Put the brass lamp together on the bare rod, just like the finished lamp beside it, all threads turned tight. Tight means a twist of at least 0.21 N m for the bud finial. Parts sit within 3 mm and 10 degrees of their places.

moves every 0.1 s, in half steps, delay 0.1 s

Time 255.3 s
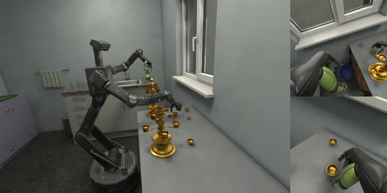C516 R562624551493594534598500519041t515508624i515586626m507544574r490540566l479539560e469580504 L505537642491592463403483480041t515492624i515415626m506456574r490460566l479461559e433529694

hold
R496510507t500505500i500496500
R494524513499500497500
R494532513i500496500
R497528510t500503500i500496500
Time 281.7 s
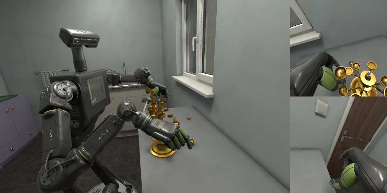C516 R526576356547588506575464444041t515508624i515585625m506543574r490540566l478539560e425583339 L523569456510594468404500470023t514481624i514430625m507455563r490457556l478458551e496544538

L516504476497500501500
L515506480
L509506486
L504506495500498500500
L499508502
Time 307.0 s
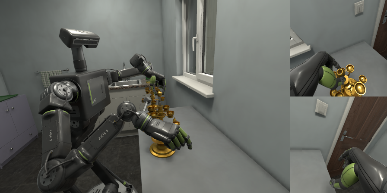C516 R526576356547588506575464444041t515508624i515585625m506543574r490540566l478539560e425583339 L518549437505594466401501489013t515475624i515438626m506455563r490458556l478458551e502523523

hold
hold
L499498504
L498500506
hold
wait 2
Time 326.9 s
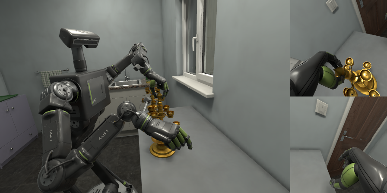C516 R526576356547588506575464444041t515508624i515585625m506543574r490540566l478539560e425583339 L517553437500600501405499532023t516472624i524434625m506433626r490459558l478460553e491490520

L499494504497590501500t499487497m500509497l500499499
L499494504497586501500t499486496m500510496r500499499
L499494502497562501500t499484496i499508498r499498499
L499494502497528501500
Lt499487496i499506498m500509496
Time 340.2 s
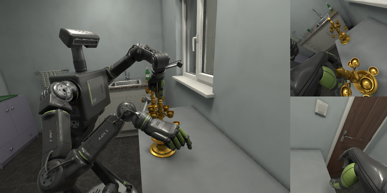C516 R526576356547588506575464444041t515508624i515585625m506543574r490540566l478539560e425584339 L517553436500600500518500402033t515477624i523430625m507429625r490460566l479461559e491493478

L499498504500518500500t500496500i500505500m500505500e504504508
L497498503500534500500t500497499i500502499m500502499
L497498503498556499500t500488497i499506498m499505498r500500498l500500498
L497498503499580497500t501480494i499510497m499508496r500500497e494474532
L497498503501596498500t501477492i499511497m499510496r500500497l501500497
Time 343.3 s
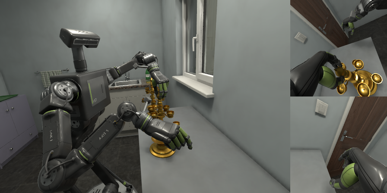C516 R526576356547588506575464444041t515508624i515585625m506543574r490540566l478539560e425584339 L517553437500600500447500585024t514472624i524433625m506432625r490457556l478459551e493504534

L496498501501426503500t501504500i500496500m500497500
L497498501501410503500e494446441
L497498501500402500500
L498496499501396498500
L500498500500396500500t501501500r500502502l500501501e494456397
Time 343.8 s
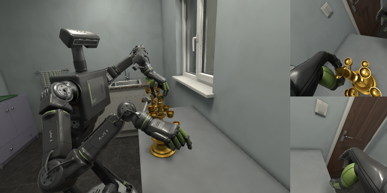C516 R526576356547588506575464444041t515508624i515585625m506543574r490540566l478539560e425584339 L516553437500600499403500526032t514476624i524429625m506429625r490457556l478459551e491492522

L500498500500396500500r500502504l500501503
L497498501500396500500t500501500l500501503
L497500501499396502500r500501506l501501505e494496403
L497500501499396502500
L497498501500396500500r500500504l500500503e494512420
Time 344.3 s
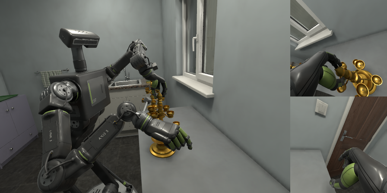C516 R526576356547588506575464444041t515508624i515585625m506543574r490540566l478539560e425584339 L516553436500600499424500434033t515477624i524429625m506429625r490460562l479460556e490485496

L499498504502396501500r500500502l500500502e494516429
L499498502500396500500r500500502e512538445
L499498502500398500500
L501500504499424502500l500500501e505524470
L499500504500466500500
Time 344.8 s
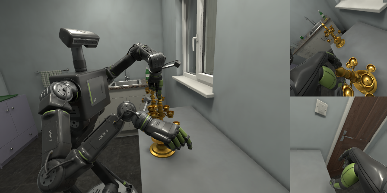C516 R526576356547588506575464444041t515508624i515585625m506543574r490540566l478539560e425583339 L516553436500600500509500400033t515477624i524429625m506429625r490460566l478461559e491492480

hold
hold
hold
hold
hold
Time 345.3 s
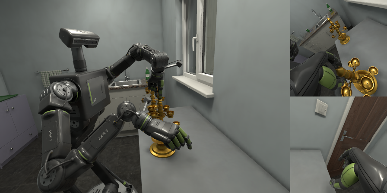C516 R526576356547588506575464444041t515508624i515585625m506543574r490540566l478539560e425583339 L516553436500600500517500401033t515477624i524429625m506429625r490460566l478460559e490492478

L501500504
L501500504
hold
hold
L499498504500502500500t500496500i500505500m500505500
L497500503500508500500
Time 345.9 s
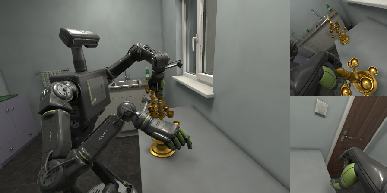C516 R526576356547588506575464444041t515508624i515585625m506543574r490540566l478539560e425583339 L517553436500600500517500401033t515477624i524429625m506429625r490460566l478460559e491492478

L497500503500522500500i500505500m500505500e506506508
L497498503498542499500t500497499m500502499
L497498503498568499500t501484496i499508498m500508497r500500498l501500498e496482524
L499498502500588500500t502474491i498513496m499512495r500500497
L499496504500596500500t502480495i498510497m500509497r500500497l501500497e495474547
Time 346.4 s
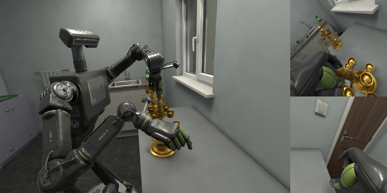C516 R526576356547588506575464444041t515508624i515585625m506543574r490540566l478539560e425584339 L517553436500600500476500403024t515473624i524434625m506434625r490460565l479460558e491489484

L499496504498598499500t502479494i498511497m500510496r500500497
L499498504498600499500r500500497l501500498
L499498504500600500500t501479493r500500497l500500498e502492577
L499498504501598498500r500500497l500500498
L497496503501598498500t501481494m500509497l500500498
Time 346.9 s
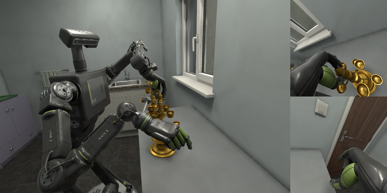C516 R526576356547588506575464444041t515508624i515585625m506543574r490540566l478539560e425584339 L517553437500600499412499452023t516472624i524434625m506435625r490460560l479460555e491486499

L497496503500600500500t501482495i499510497r500499497l500499498e508528597
L499498504500600500500t500483495l500499498
L497498503498600499500t500484495m500508497e504548590
L497498503500598500500t500485496i498509497r499499499l500499499
L497496503500594500500
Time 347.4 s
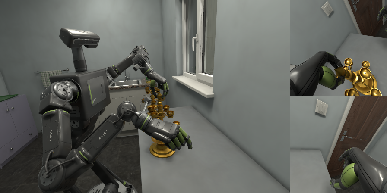C516 R526576356547588506575464444041t515508624i515585625m506543574r490540566l478539560e425583339 L517554437500600500409500542023t515472624i524434625m506434625r491459557l479459552e492494524

L497496503500588500500r499498499l500499499
L497496503497562501500t500484496e505534525
L497496503497526501500
hold
L497496501
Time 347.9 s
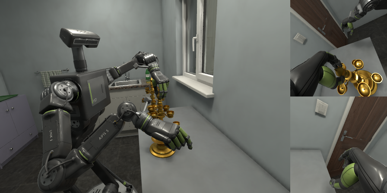C516 R526576356547588506575464444041t515508624i515585625m506543574r490540566l478539560e425583339 L517554437500600500451500587023t515472624i524433625m506434625r490457556l478458551e493504534

Lt500487496i499509498
L497498501500492500500t500494499i499504499m500504499
L497500503500480500500t500501500i500499500m500499500
L497500503500456500500t500502500i500497500m500497500
L497500501501430503500t501504500i500496500m500496500
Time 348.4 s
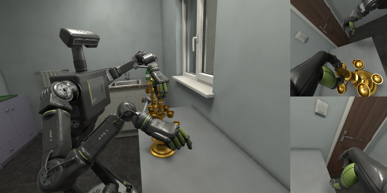C516 R526576356547588506575464444041t515508624i515585625m506543574r490540566l478539560e425583339 L517554437500600499445500584025t514473624i524433626m507433626r490457556l478458551e493503534

L496498501501412503500
L498498499500402500500e495444425
L498498499501398498500t500501500r500501502l500501501
L498496499500396500500t500501500r500502506l501502505
L498496499500396500500r500501505l500502504e492466396
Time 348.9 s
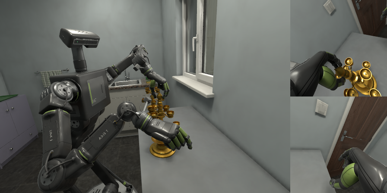C516 R526576356547588506575464444041t515508624i515585625m506543574r490540566l478539560e425584339 L517553437500600499401500510033t515477624i524429626m507429626r490458557l478459552e492489513

L499498502502396501500r501503504l501501506
L497498501502394501500r501502504
L497498501500396500500r500501503l501500503e496504410
L497500501500396500500
L499500504499396502500r500499501l500500501e492512428
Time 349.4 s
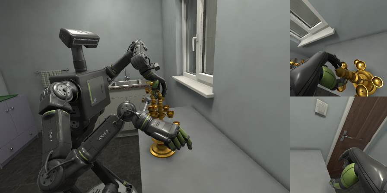C516 R526576356547588506575464444041t515508624i515585625m506543574r490540566l478539560e425583339 L517553436500600500436500423034t515477624i524429626m507429626r490461564l479460559e490487488

L499498504499398502500r500499501e500524441
L499496502500398500500r500499501
L499500502500418500500r500500501
L499500504500458500500
L497498503500488500500
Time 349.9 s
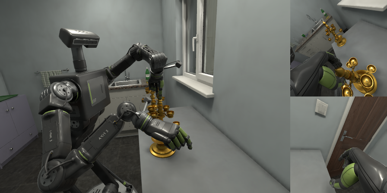C516 R526576356547588506575464444041t515508624i515585625m506543574r490540566l478539560e425584339 L517553436500600500512500401034t515477624i524429626m507429626r490460565l479460559e491493479

L497498503
hold
hold
L499498502500504500500t500496500i500506500m500506500
L499500504500510500500t500495500
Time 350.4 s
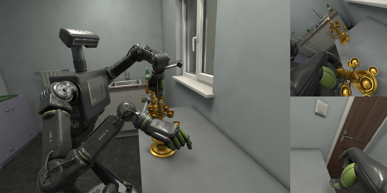C516 R526576356547588506575464444041t515508624i515585625m506543574r490540566l478539560e425584339 L517553436500600500517500401034t515477624i524429626m507429626r490460566l479460559e491493478

L497498503501524498500i500506500m500505500e504502508
L497498503499542497500t500501500i499502500m500502499
L497498503498566499500t500490497i499506498m500506497r500499499l500500499e494480523
L499498502500588500500t501480494i498511497m499510496r500500497l500500497
L499498502500598500500t501476493i498513496m499511496l501500497e495472547
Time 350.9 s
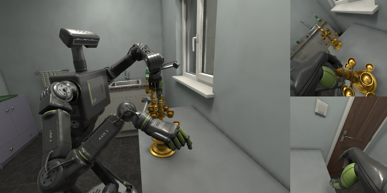C516 R526576356547588506575464444041t515508624i515585625m506543574r490540566l478539560e425584339 L517553437500600500485500401025t516474624i524434626m506434625r490460566l479460559e491491482

L497496503500600500500t502478493i498512496r500500497
L499496504500598500500m500511496r500500497l501499498
L499498504500598500500t501480494m500510496r500500497l500500498e504494579
L497498503498598499500t501481495i499511497m500509497r500500497l500500498
L497496503498600499500t500482495i499510497r500500497l500500498
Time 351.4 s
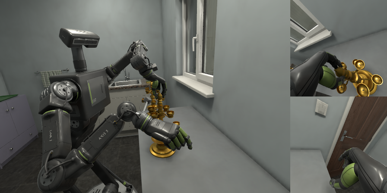C516 R526576356547588506575464444041t515508624i515585625m506543574r490540566l478539560e425583339 L517553437500600500412500452023t516473624i523435625m506435625r491460561l479460555e491486499

L497496503500600500500t500483495m500508497l500499498e507526595
L497498503500598500500t500485496i499509498r499499498l500499498
L497498503500598500500t500487497i499508498m500507498l500499498
L497498503500598500500r500499499e501550580
L497498503498594499500t499489497m500506498r500499499l500499499
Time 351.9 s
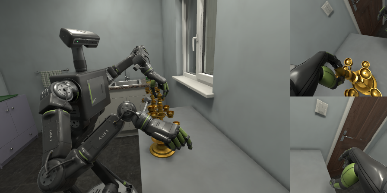C516 R526576356547588506575464444041t515508624i515585625m506543574r490540566l478539560e425583339 L517554437499600500409499541024t516473624i524434626m506434625r490459557l478459552e493494524

L497498503498588499500t499490497i499507498r500498499
L499496504500562500500t499491498m501506498
L499496504500526500500
Lt500490497
hold
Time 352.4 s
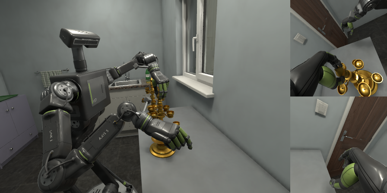C516 R526576356547588506575464444041t515508624i515585625m506543574r490540566l478539560e425584339 L517554437501600500452500587024t515473624i524434626m507434626r490457556l478458551e493505534

Lt500490498
L497498503499492502500t500496499i499503499m500503499
L497500503499480502500t500501500i500499500m500499500
L497500503501456503500t500503500i500497500m500497500e495468482
L497500503502430501500t500504500i500496500m500496500
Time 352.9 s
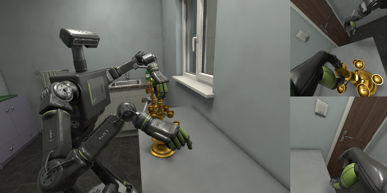C516 R526576356547588506575464444041t515508624i515585625m506543574r490540566l478539560e425583339 L517554437499600500437500578028t515475624i525431626m507431626r490457556l478458551e493501532

L496498501500412500500i500497500
L498498499500402500500t500502500i500498500m500498500e495446425
L500498500500396500500m500498500r500500501l500500501
L498496499500396500500m500499499r500500503l501502503
L498496499500396500500r500501503l501503504e494468395
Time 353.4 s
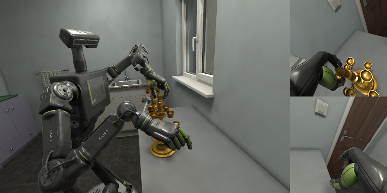C516 R526576356547588506575464444041t515508624i515585625m506543574r490540566l478539560e425584339 L517554437500600499400500510034t515478624i525428626m507428626r490458557l478458552e492490518

L498498499500396500500i499500499r500502506l500501504
L497498501500396500500i499500500m499501500l500501503
L497498501499396502500r500500504e494504410
L497498501499396502500r500500502l500500502
L499498502502398501500r500500502e493512426
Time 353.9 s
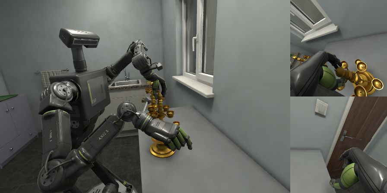C516 R526576356547588506575464444041t515508624i515585625m506543574r490540566l478539560e425584339 L517553436500600499436500423034t515478624i524428626m506429625r490459564l478461557e490486493

L499500502500398500500l501500502
L499498502500398500500r500500501e512540456
L499500504500418500500r500500501e512534470
L499500504500458500500l500500501
hold
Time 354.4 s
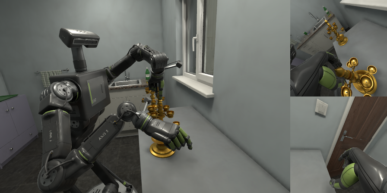C516 R526576356547588506575464444041t515508624i515585625m506543574r490540566l478539560e425583339 L517553436500600500515500401034t515478624i524428626m506429625r490459566l479461559e491493479

L497498503
hold
hold
L499498502500502500500t500496500i500506500m500505500
L499500504500508500500
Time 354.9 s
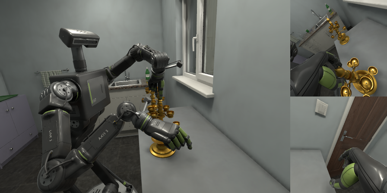C516 R526576356547588506575464444041t515508624i515585625m506543574r490540566l478539560e425583339 L517553436500600500516500401034t515478624i524429626m506429625r490459566l479461560e491493478

L497500503500524500500t500496500i500506499m500505500e504504508
L497498503498542499500t500496500i500502499m501500500
L497498503498566499500t501495499i499505499m500503499e494480523
L497498503500588500500t501484496i499510498m500508497r500500497l500500498
L497498503500598500500t502474491i498515496m499514495l501500497
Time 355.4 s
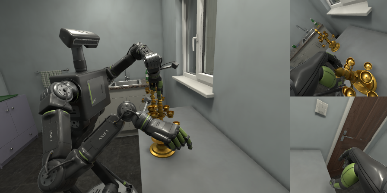C516 R526576356547588506575464444041t515508624i515585625m506543574r490540566l478539560e425584339 L517553436500600500476500403025t516474624i524434626m506433625r490459566l479461560e491491482

L497496503500598500500t501475491m500512495r500500497e498478558
L497496503500598500500t501477492m500512495r500500497l501499497
L497496503498598499500t500479493i498513496m500511496
L497496503498598499500t500481494i498512496m499510496r500500497l500500498e508504587
L497496503500598500500t499484495i499510497m500509497r500500497l500500498
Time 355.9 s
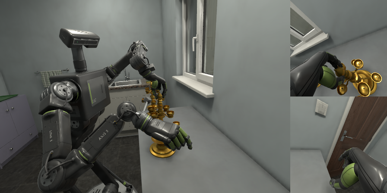C516 R526576356547588506575464444041t515508624i515585625m506543574r490540566l478539560e425584339 L517554437500600500408500460023t516472624i524435626m506434625r490459561l479460555e491486499

L497498503500598500500t499486496m500508497l500500498e505524594
L497496503498600499500t499487497i499509498m500507498r500499497l500499498
L496496505498600499500t500488497i498508498l500499498
L498498506500598500500r499499498e503552581
L499498504499592502500t500489497m500507497r499499499l500499499
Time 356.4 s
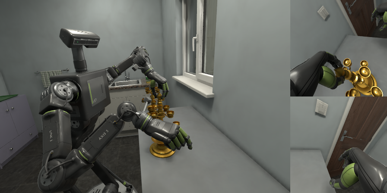C516 R526576356547588506575464444041t515508624i515585625m506543574r490540566l478539560e425584339 L517554437500600500413500550024t515473624i524434626m506433626r491459557l479459552e492494524

L499498504499586502500t499490497i499508498
L499496504497560501500r500498499
L499496504497526501500
Lt500487497i499509498m500508497
Lt500486496
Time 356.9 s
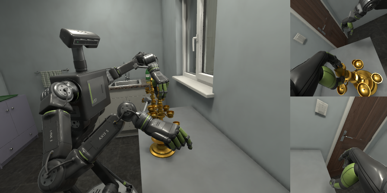C516 R526576356547588506575464444041t515508624i515585625m506543574r490540566l478539560e425584339 L517554437500600500451500587024t515473624i524434626m506434625r490457556l478458551e493505534

Lt500487497i498508498
L499498504499490502500t500494499i499503499m500503499
L499500504500480500500t500501500i500499500m500499500e496482492
L499500504502456501500t500503500i500497500m500497500
L499500504501430503500t501505500i500496500m500496500
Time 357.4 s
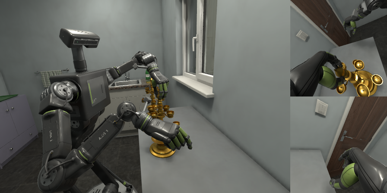C516 R526576356547588506575464444041t515508624i515585625m506543574r490540566l478539560e425584339 L517554437500600500442500581027t514474624i525433626m507432626r490457556l478458551e493503533

L497500501500412500500t501503500
L498496499500402500500i500498500e497446425
L498496499500398500500i500497500r500501501l500501501
L498496499500396500500i499498500r500501502l500500503e495456399
L498498499500396500500i499500499r500502506l500501503
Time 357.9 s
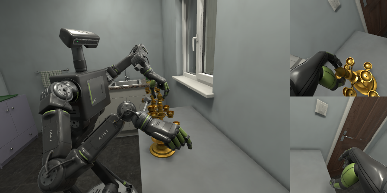C516 R526576356547588506575464444041t515508624i515585625m506543574r490540566l478539560e425584339 L517554437500600499400500500034t515477624i524428626m507429626r490458557l478459552e492488513

L497496501502396501500r500501504l501502506
L497500501502396501500r500503504e492492403
L497500501500398500500r500502504l500500503
L497498501500398500500l500500502
L499498504499398502500e494512429
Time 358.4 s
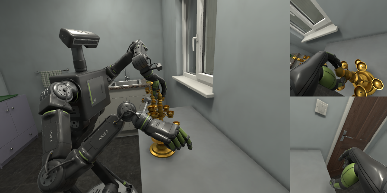C516 R526576356547588506575464444041t515508624i515585625m506543574r490540566l478539560e425584339 L517553436501600500435500424034t515478624i524429625m507429626r490461564l478460558e490486492

L499498502499398502500r500499501
L499498502500398500500r500499501e511540453
L499500502500418500500r500499501
L499498504500458500500e504514482
hold
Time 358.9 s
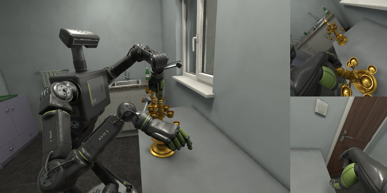C516 R526576356547588506575464444041t515508624i515585625m506543574r490540566l478539560e425584339 L517553436500600500514500401034t515478624i524429625m507429626r490460566l478461559e491493479

L497498503
hold
L499498502500500500500
L499498502t500496500i500504500m500506499
L497500503500502500500
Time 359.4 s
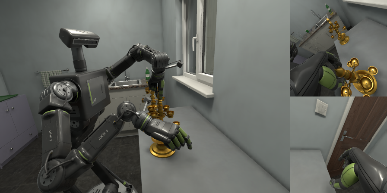C516 R526576356547588506575464444041t515508624i515585625m506543574r490540566l478539560e425583339 L517553436500600500516500401033t515477624i524429625m507429626r490460566l478461559e491493478

L497500503500508500500t500496500i500504500m500505500
L497498503500522500500t500496500i500504500m500499500e504504508
L497498501498540499500t500492498m499504498
L499500502498564499500t501482495i499508498m499509496r500500497l501500497
L499498504500586500500t501480494i498510497m500511496e493472534
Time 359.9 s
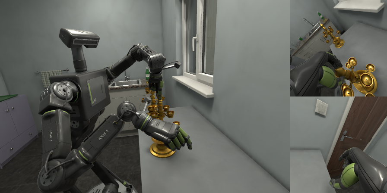C516 R526576356547588506575464444041t515508624i515585625m506543574r490540566l478539560e425584339 L517553436500600500493500400025t516472624i524433626m506433625r490460566l478461559e491493480

L496498505500596500500i498511497m500511497r500500497
L497498503500598500500t501480494r500500497l500500498
L499498504498598499500t500478493i499512497m500511496l500500498e501484568
L499498504498598499500t500477492i499512496m500512495r500500497l501499498
L497498503500598500500t499484495i499508497m500508497r500500497l501499498
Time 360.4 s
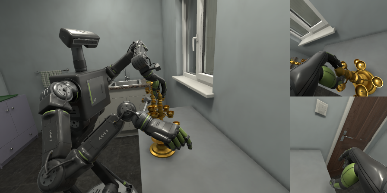C516 R526576356547588506575464444041t515508624i515585625m506543574r490540566l478539560e425583339 L517554436500600500418499443023t516472624i524434625m506434625r490460561l479460555e491486494

L497498503500598500500t499486496i499507498m500507498l500499498e507514588
L499498504498598499500t499487497r500499498l500500498
L497498503498598499500i499507499l500499498
L497498503500598500500t499486496i498507498r499499499e502544589
L499498504500598500500t500485496i498508498m500509497r499499499l500499499
